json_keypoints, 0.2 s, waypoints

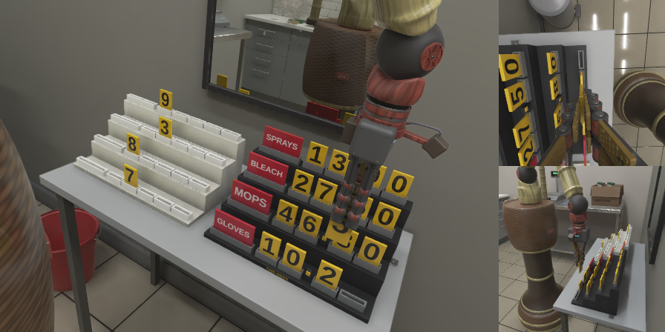R 613 -211 939, 0 2 -100, -96 -27 -1, 5. Base. Camera 131 -399 1272, 65 58 -49, 71 -69 13
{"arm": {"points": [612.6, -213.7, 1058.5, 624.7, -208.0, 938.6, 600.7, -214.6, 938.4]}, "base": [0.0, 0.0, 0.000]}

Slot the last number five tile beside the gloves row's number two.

{"arm": {"points": [628.3, -268.5, 998.5, 637.4, -265.0, 878.5, 618.1, -270.3, 878.6]}, "base": [0.3, -0.6, 0.000]}
